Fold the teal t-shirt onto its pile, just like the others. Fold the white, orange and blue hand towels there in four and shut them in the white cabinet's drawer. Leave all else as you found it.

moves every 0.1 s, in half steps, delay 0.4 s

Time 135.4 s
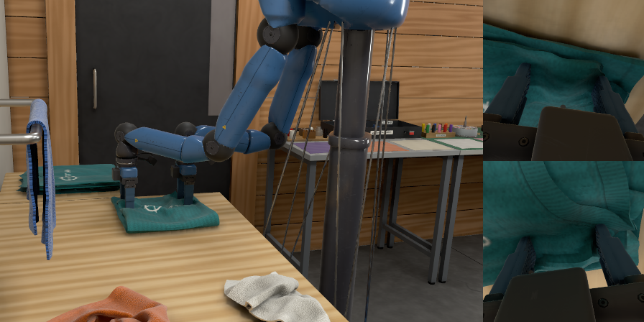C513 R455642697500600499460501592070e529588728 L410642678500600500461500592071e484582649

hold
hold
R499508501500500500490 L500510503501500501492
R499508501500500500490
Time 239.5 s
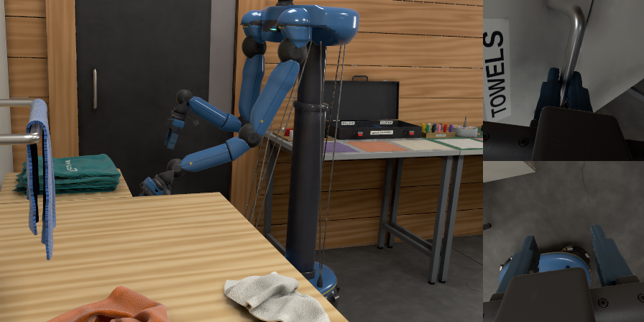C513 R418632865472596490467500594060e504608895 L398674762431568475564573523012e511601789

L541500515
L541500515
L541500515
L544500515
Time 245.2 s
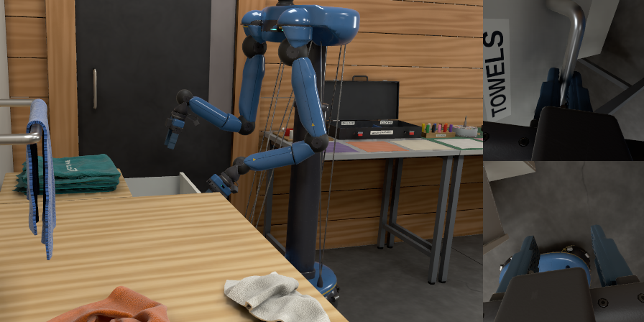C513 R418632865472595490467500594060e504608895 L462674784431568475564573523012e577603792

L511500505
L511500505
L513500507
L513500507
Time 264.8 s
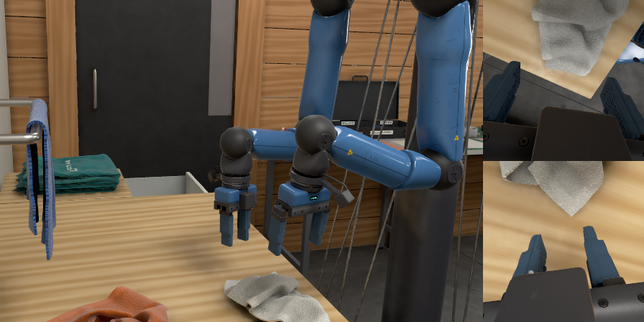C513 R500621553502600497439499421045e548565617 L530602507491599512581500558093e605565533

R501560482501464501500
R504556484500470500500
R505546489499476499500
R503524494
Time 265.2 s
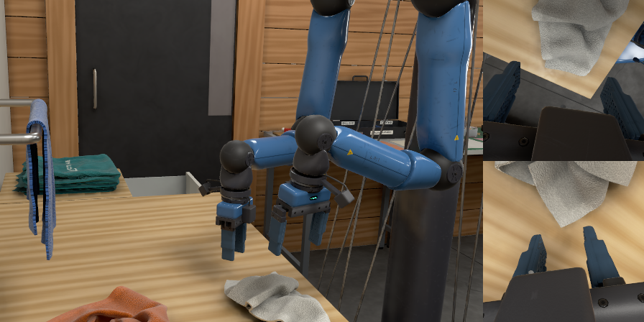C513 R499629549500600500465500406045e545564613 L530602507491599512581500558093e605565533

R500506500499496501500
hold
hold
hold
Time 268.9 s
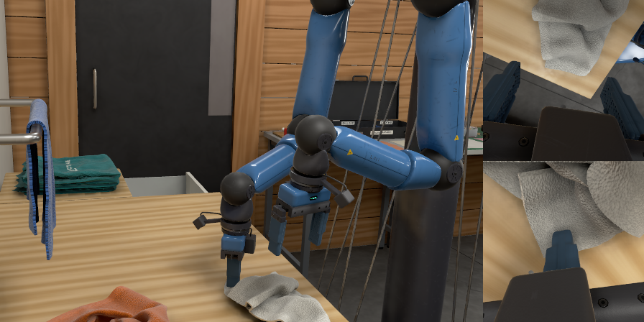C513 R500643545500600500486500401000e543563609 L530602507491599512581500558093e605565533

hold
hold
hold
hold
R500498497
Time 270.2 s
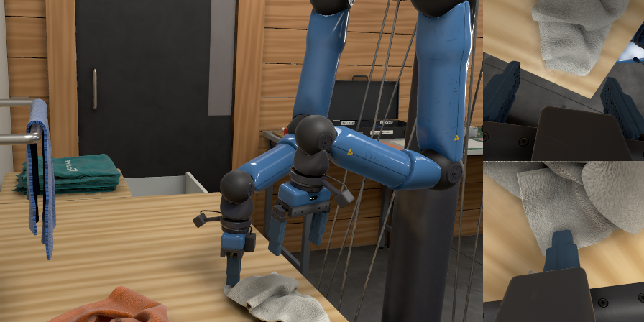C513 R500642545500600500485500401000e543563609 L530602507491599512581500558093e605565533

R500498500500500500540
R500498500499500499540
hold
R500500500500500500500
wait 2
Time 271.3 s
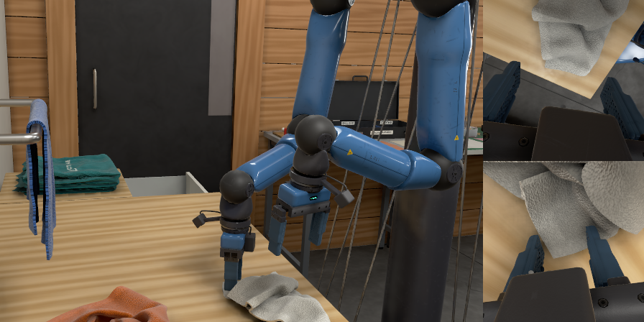C513 R500642545500600500485500401050e543563609 L530602507491599512581500558093e605565533

R501506501
R500506500
hold
hold
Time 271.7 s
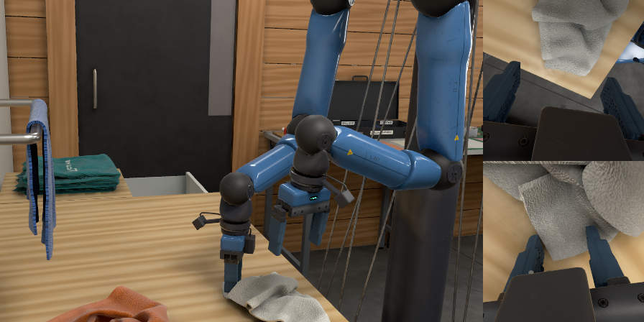C513 R500644545500600500485500401050e543562608 L530602507491599512581500558093e605565533

hold
R501506501
hold
hold
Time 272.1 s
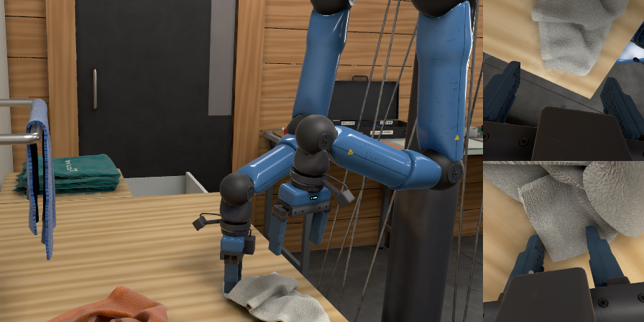C513 R500644545500600500485500401050e543562608 L530602507491599512581500558093e605565533

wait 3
R501506501500500500493
hold
hold
R500506503503500500500
R500506503503500500494
hold
hold
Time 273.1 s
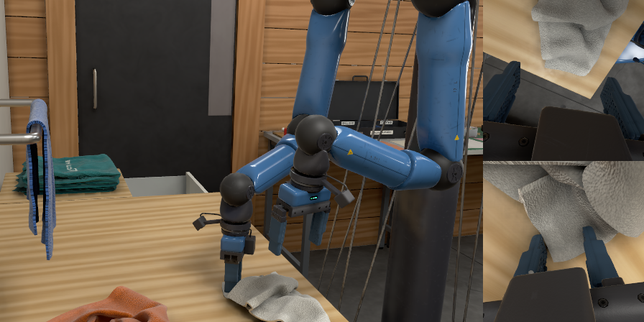C513 R500644545500600499485499401043e543563609 L530602507491599512581500558093e605565533

hold
R501506504501500499493
hold
hold
hold
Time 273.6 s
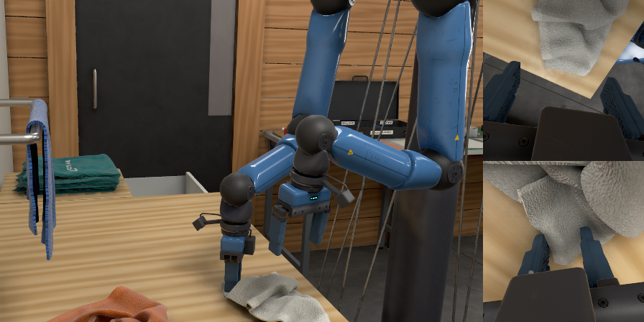C513 R500644545500600500485500401038e543562608 L530602507491599512581500558093e605565533

R501506501500500500494
hold
R501508504
hold
R501506504503500500493
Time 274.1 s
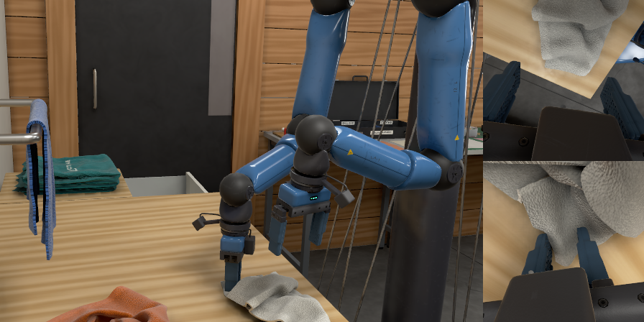C513 R500644545500600499485500401026e543562608 L530602507491599512581500558093e605565533

hold
hold
hold
R501508501500500500493
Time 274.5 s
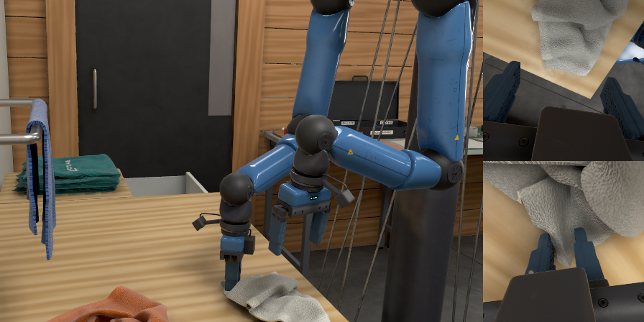C513 R500644545500600499485500401020e543562608 L530602507491599512581500558093e605565533

hold
hold
R501506504
R501506504501500499493
R501508501501500499493
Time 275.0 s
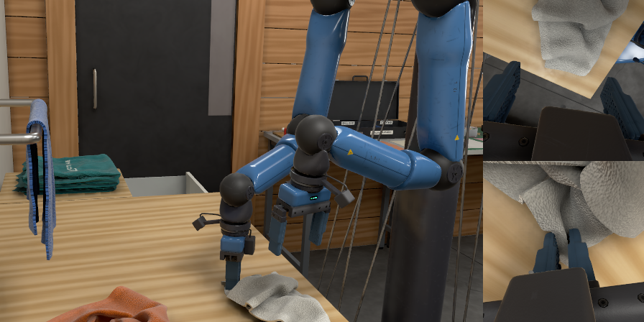C513 R500644545500600499486499401014e543562608 L530602507491599512581500558093e605565533

hold
R501506501
hold
hold
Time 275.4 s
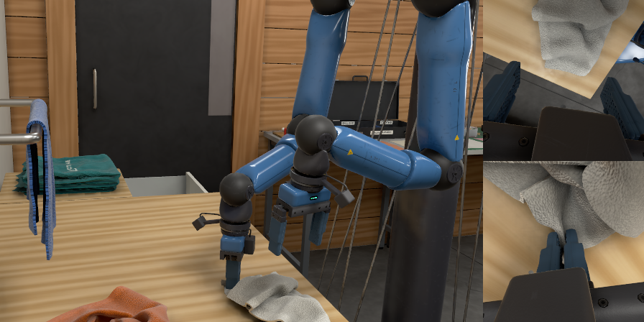C513 R500644545500600500486500401007e543562608 L530602507491599512581500558093e605565533

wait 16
R501508501
hold
hold
R501506501
hold
hold
hold
hold
hold
hold
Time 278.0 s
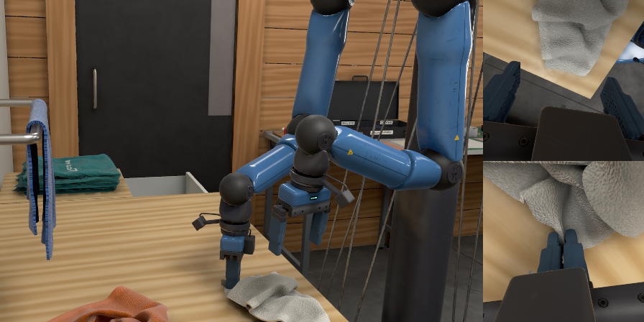C513 R500644545500600500486500401007e543562608 L530602507491599512581500558093e605565533

R501508501
hold
R501506501
hold
hold
hold
hold
hold
hold
hold
R501508501
hold
R501506501
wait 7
R501508501
hold
hold
R497496509500504500500
R495490517501506501500
R492482523501508501500
R489470528500512500500
R484460537500516500500
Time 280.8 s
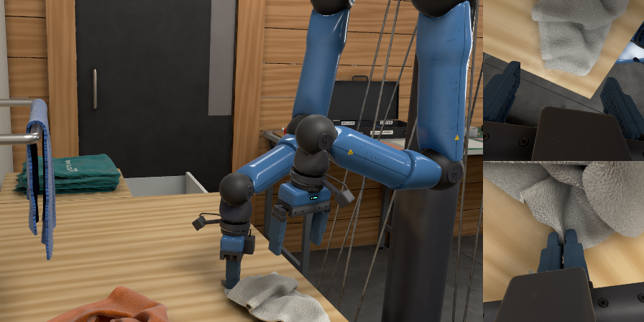C513 R500643546500600500484500401006e543563609 L530602507491599512581500558093e605565533

R482458541500520503500
R478458543499524504500
R478458543499526504500
R478458543499526504500
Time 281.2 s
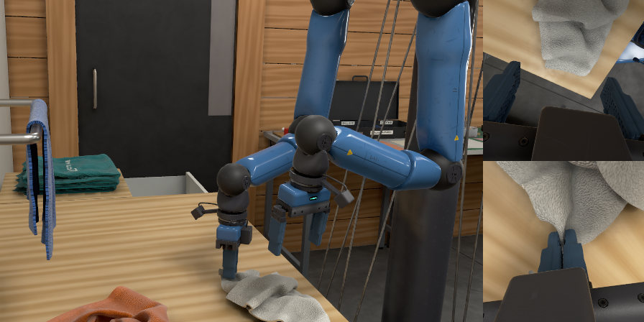C513 R497637552500600500476500403006e545564614 L530602507491599512581500558093e605565533

R477458544499524504500
R478460546499524504500
R477458544499526504500
R477460544499526504500
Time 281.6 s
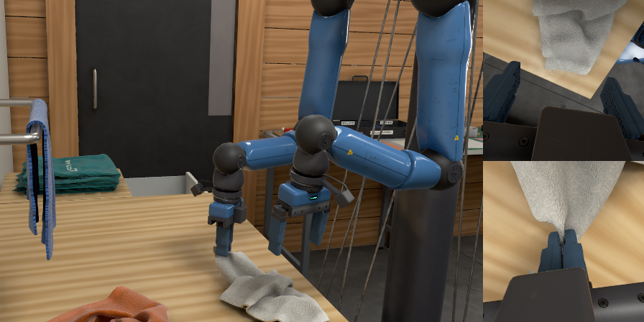C513 R492627561497600499458497410006e549565620 L530602507491599512581500558093e605565533

R477460544497526506500
R478462546497526506500
R477464547496526504500
R475468548494526506500
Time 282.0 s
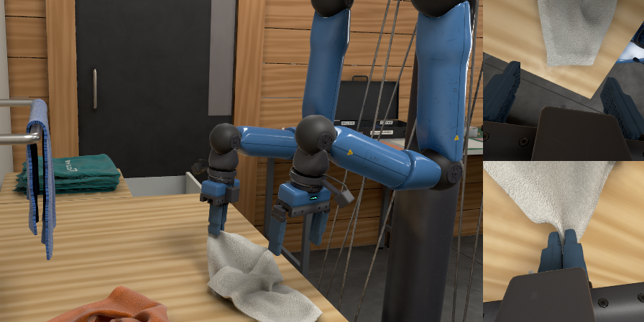C513 R487618571493600498441494420006e552566624 L530602507491599512581500558093e605565533

R475470551494526506500
R474472553494528506500
R473472551493528507500
R475472551493528507500
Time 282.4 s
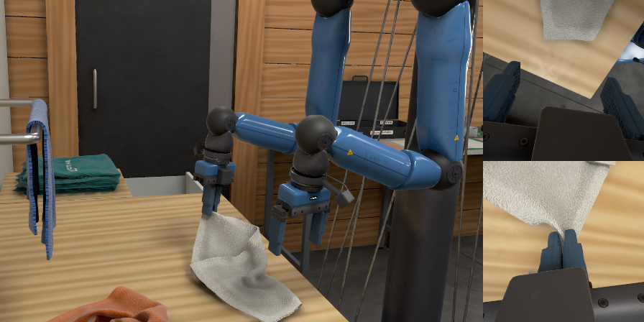C513 R481610582488599496426488433006e555566627 L530602507491599512581500558093e605565533

R475472551496526507500
R478474546496524507490
R481478540496520504500
R485484530497516503500
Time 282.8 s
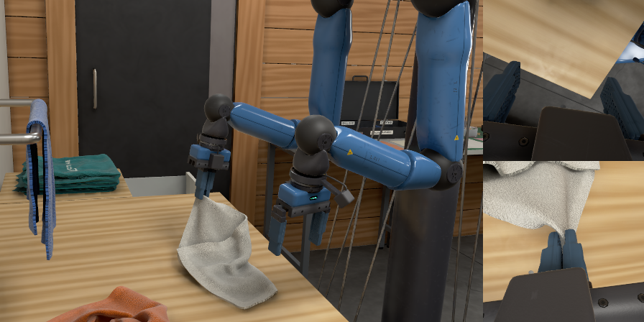C513 R476604592483598493416482449006e556566628 L530602507491599512581500558093e605565533

R488488521497512503500
R493492513
hold
hold
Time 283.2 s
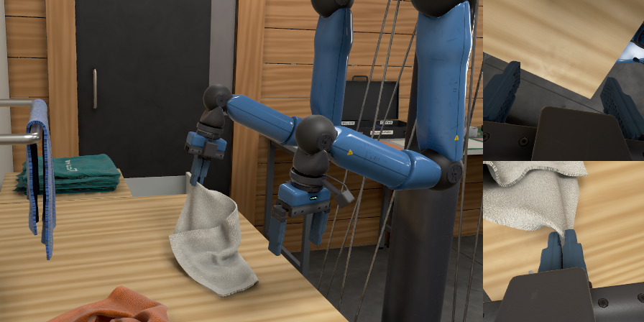C513 R471599603478597493409477466006e557566629 L530602507491599512581500558093e605565533

hold
R501500499500502500500
hold
R500500500
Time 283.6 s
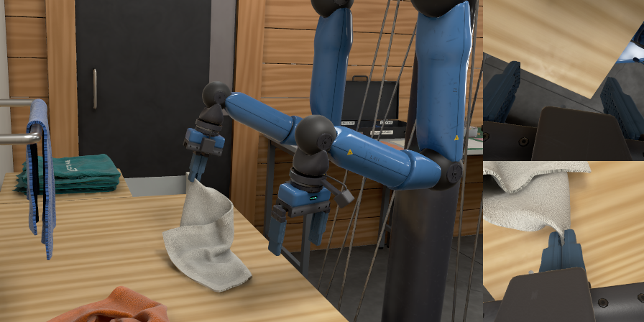C513 R470598604477597493408476468004e557566629 L530602507491599512581500558093e605565533

hold
hold
hold
hold
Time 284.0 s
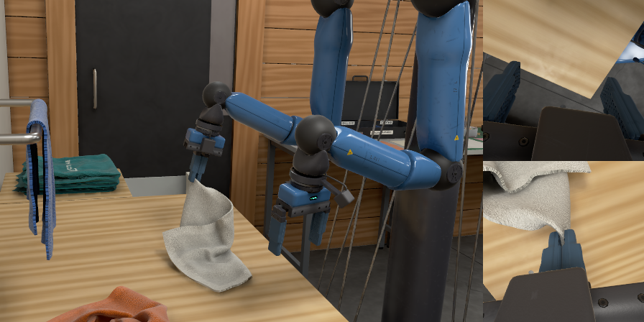C513 R471598604477597493408476469004e557566629 L530602507491599512581500558093e605565533

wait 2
R494488509499500504500
R489476517499500507500
R483466526496500510500
R476456533496500513500
R474452539496500516500
R475450540496500516500
R474450541496500516500
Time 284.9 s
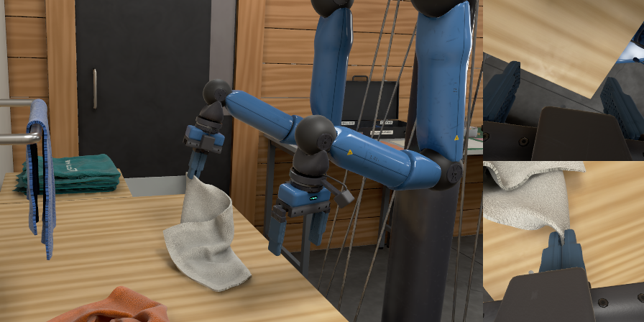C513 R469595607474596492409473469004e557566629 L530602507491599512581500558093e605565533

R472452543496500516500
R474458547496500513500
R473464551496500510500
R473468554497500509500
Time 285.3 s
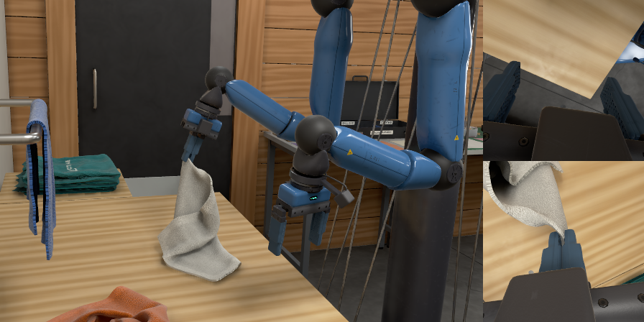C513 R464585614464593489412463470004e556566628 L530602507491599512581500558093e605565533

R473470554499500510500
R473472554499502510500
R471472556497502509500
R474472556497500509500
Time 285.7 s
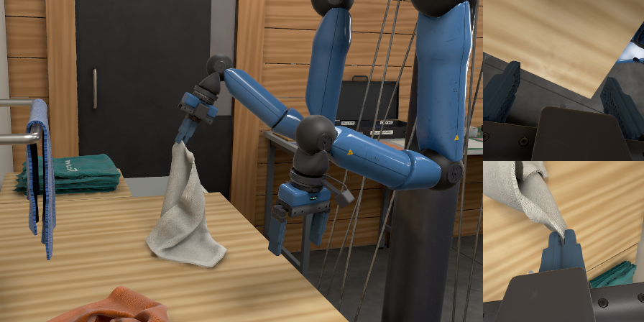C513 R457575626455588486417453471004e550566629 L530602507491599512581500558093e605565533

R475474551497500509500
R481478540499500507500
R486484529
R493492516500500503500
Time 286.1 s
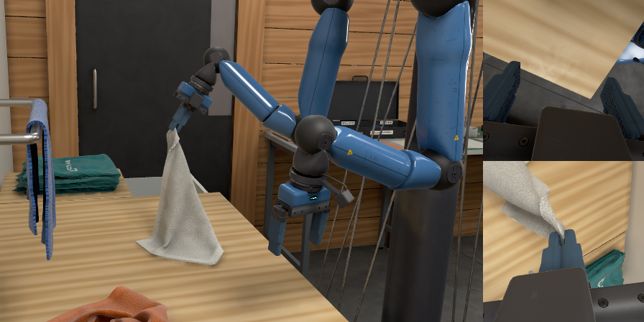C513 R451569638449585484420447473004e543565632 L530602507491599512581500558093e605565533

hold
hold
hold
R500498500
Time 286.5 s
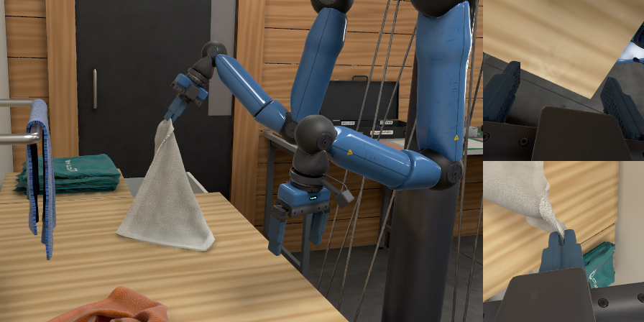C513 R447565646446583483422444473004e539564635 L530602507491599512581500558093e605565533

hold
hold
hold
hold
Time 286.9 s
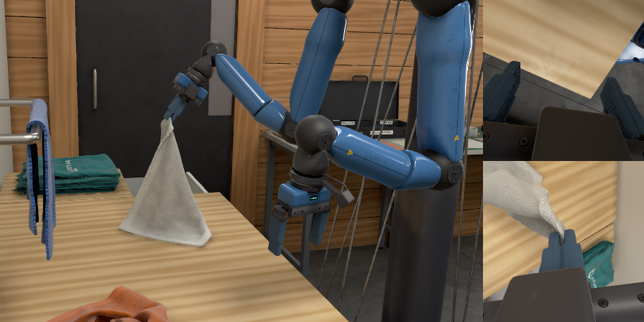C513 R447565646446582483422443473004e539564635 L530602507491599512581500558093e605565533

hold
hold
hold
hold
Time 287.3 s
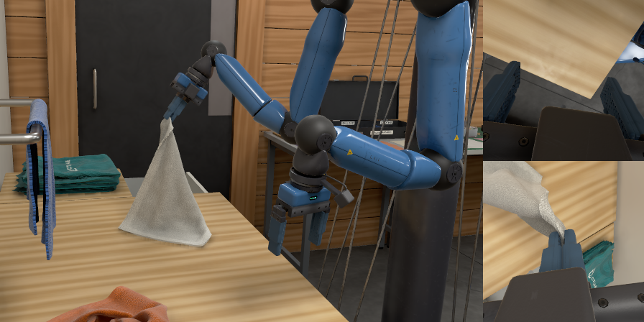C513 R447565647446582483422443473004e539564635 L530602507491599512581500558093e605565533

hold
hold
hold
hold
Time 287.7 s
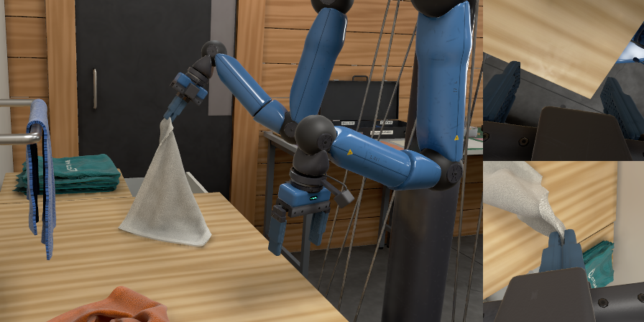C513 R447565646446582483422443473004e539564635 L530602507491599512581500558093e605565533

R500500497
R501500496 B500499500
R501498496 B500498500
R503498494 B500497500
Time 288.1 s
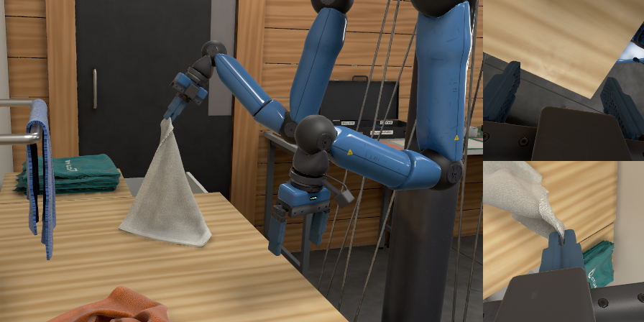C513 R447565646446582483422443473004e539564635 L530602507491599512581500558093e605565533

R503500494 B500496500
R503500491 B500495500
R504500490 B500494500
R504500487 B500493500
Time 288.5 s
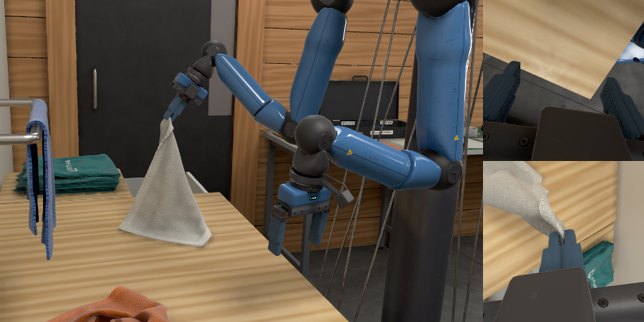C513 R447564646446582484422443473004e539564635 L530602507491599512581500558093e605565533

R505498486 B500493500
R505498486 B500492500
R505500483 B500491500
R507500482 B500490500
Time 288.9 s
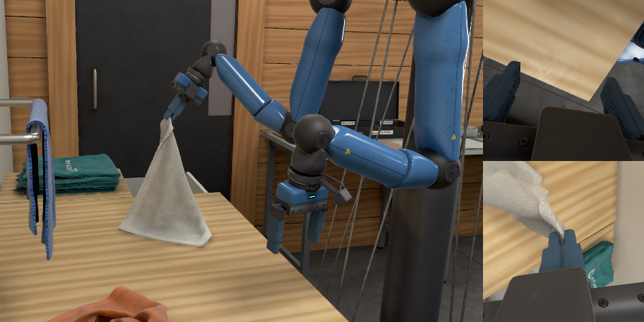C513 R447565646446582483422443473004e540564637 L529602510491599512581500558093e604565536

R507498482 B500490500
R507498479 B500489500
R508500477 B500489500
R508500477 B500488500
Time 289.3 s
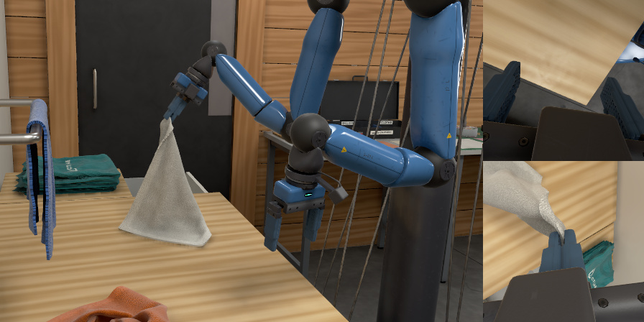C513 R447565646446582484422443473004e540565639 L528602513491599512581500558093e603565539

R508498477 B500487500
R510500476 B500486500
R508500474 B500486500
R509498473 B500486500
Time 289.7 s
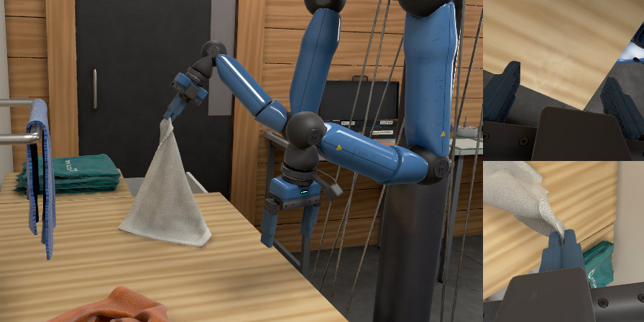C513 R447565646446582484422443473004e541565643 L526602518491599512581500558093e601565544

R511498472 B500485500
R509500470 B500485500
R509500470 B500485500
R511500469 B500484500
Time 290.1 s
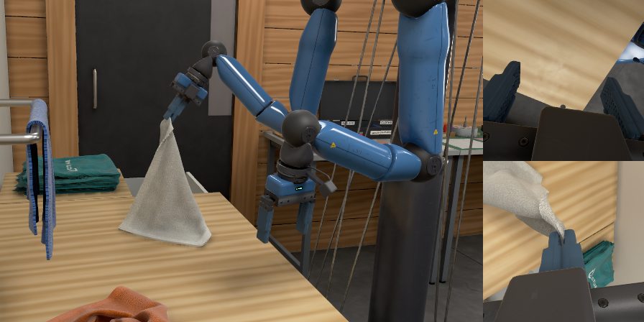C513 R447564646446582484422443473004e541565647 L524602524491599512581500558093e599565550

R512498470 B500483500
R511500472 B500483501
R509500470 B500484501
R511498469 B500484500
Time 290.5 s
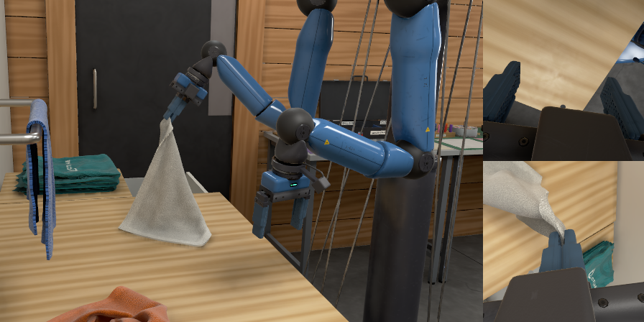C513 R447565646446582484422443473004e541565653 L522602530491599512581500558093e597565557

R511498466 B500483499
R511500466 B500483500
R512500467 B500483500
R512500470 B500483500
